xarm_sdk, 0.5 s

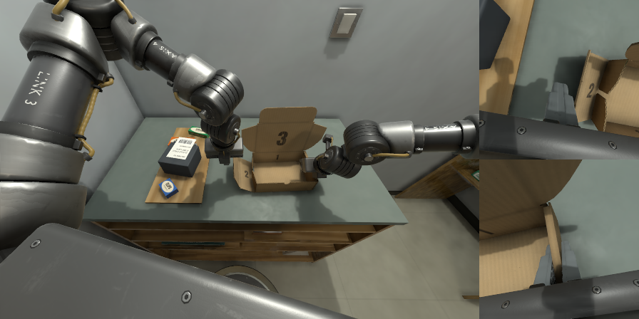R 573 -141 32, 55 17 -82, 29 -96 0, 9. L 467 154 98, 25 8 -97, 29 -96 0, 0. Base. Head 14 49. Camera 124 19 532, 63 16 -76, 25 -97 0
right.set_servo_cartesian([572.6, -141.0, 31.7, 180.0, -35.0, 16.9])
right.set_gripper_position(70)
left.set_servo_cartesian([466.8, 154.3, 98.2, -179.9, -15.0, 17.1])
left.set_gripper_position(0)
base.move(0.0, 0.0, 0.0)
head.move(14.2, 49.2)

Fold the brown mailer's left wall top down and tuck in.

right.set_servo_cartesian([573.5, -141.0, 30.5, 179.9, -35.0, 16.9])
right.set_gripper_position(2)
left.set_servo_cartesian([479.0, 123.0, 44.3, -179.9, -15.0, 17.1])
base.move(-0.1, 0.0, 0.0)
head.move(14.1, 49.2)
